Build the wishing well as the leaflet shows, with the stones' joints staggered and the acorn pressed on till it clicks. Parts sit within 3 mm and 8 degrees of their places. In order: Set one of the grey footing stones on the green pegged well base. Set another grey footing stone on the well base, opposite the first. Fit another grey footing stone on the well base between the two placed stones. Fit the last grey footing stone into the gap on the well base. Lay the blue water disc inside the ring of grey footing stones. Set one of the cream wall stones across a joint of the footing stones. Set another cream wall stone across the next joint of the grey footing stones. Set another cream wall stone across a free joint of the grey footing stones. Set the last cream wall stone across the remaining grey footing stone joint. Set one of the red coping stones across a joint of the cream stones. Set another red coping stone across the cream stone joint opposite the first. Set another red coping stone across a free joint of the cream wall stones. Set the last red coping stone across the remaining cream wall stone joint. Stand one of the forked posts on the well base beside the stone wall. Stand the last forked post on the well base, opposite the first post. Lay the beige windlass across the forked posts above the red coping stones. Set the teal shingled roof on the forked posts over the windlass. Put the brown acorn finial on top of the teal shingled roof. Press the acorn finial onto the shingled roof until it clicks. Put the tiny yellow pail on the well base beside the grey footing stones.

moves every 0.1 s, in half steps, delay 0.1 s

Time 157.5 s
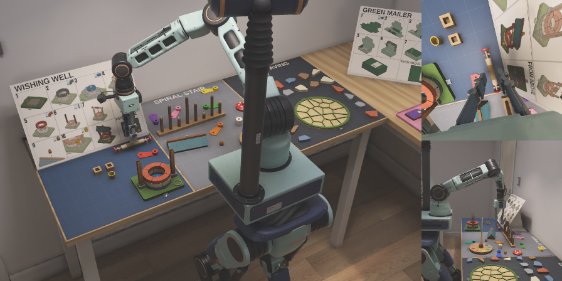C538 R428773606500600500451500587032e506664612

R503536500
R500522500500500500468
R500510500
R500504500
hold
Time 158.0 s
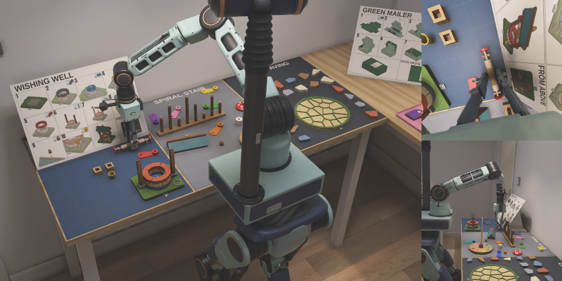C538 R429780606500600500451500587020e504668613

hold
hold
hold
hold
R500490500
R500476497
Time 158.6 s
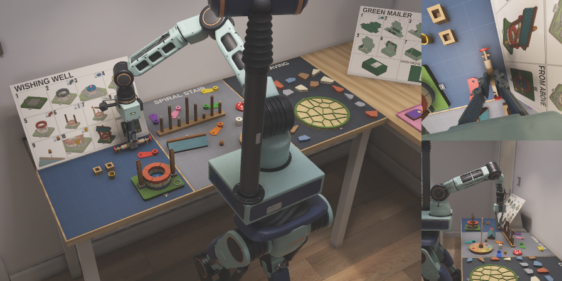C538 R429780606500600500451500587014e504668613

R504456492e515478497
R511442482e521466492
R524440458e525454484
R537444435e529444476
R544450425e529444471
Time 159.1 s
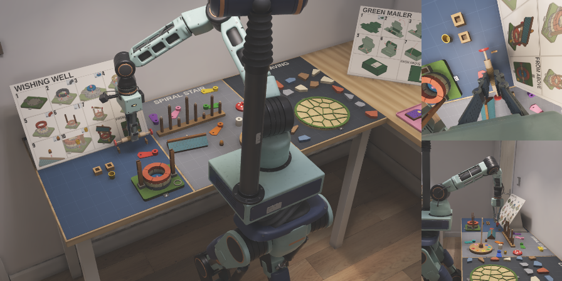C538 R432767599500600500451499587014e509660611

R546452421e527446470
R545452420e526448468
R545452422e527450465
R546454421e527452463
R546456421499500498500e527456463
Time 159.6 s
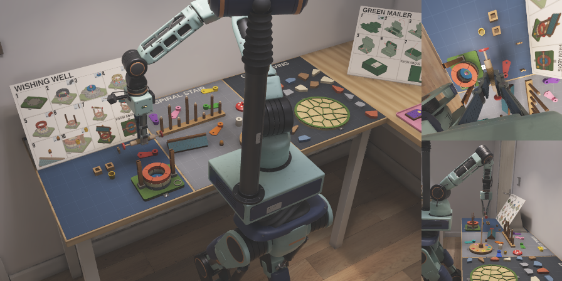C538 R444754578500600501451499587014e517644602

R545462422e524462462
R543474426e519468466
R532498442
R522520462
R510528480
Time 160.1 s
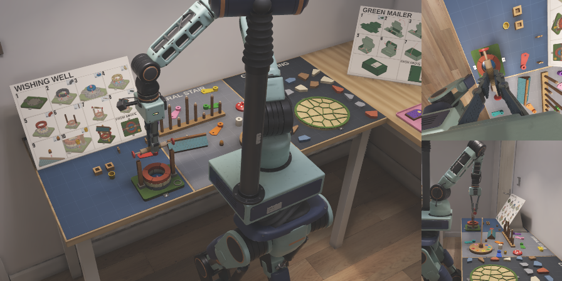C538 R455749560500600501451499587014e523634592

R502520493
R499510498
hold
hold
hold
hold
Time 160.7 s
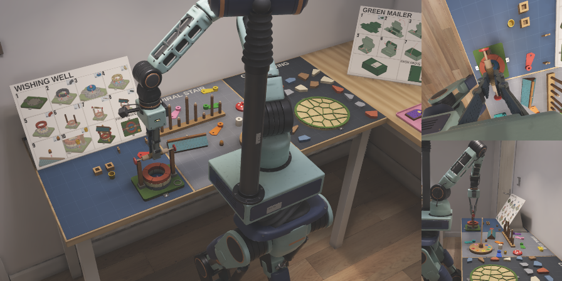C538 R456752558500600500451500587014e520634592

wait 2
R501508502
R501514502
R500516500
R500518500
R500520500
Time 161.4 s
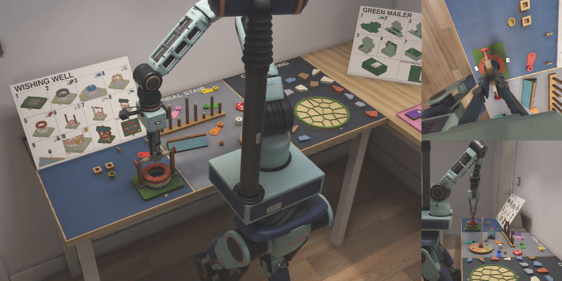C538 R456755558500600500451500587014e519635592

R500518500
R500518500
R500518500
R500518500
R500518500
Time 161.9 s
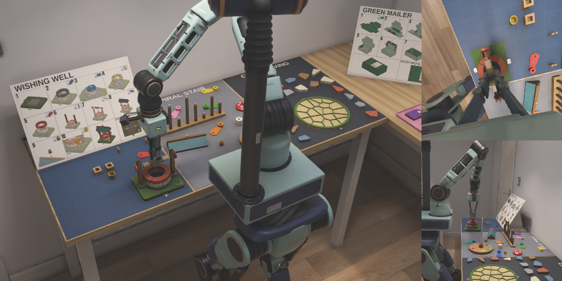C538 R456760558500600500451500587014e516637593

R500516500
R500512500
R501506502
hold
hold
R500504500502500499512
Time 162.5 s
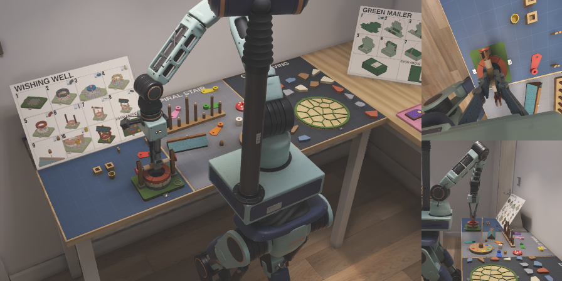C538 R456763558500600500451500587014e514638593

hold
hold
hold
hold
hold
R500490500e509500506
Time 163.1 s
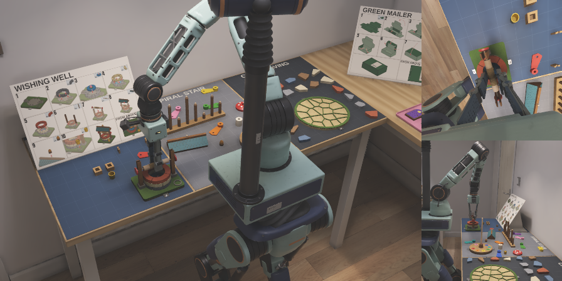C538 R456764558501600501451500587026e513638593

R501476502
R498458507
R492446516500500500497
R478458544498504501500
R463480575498510501500
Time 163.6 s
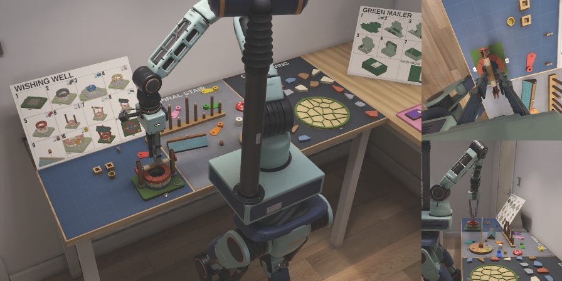C538 R455755560501600501451499587026e518636592

R456506589499512498500e494532539
R456520589500512500500e484540542
R457528586500510500500e480542537
R459532585501510502500e479542533
R458534581501510502500e477542529
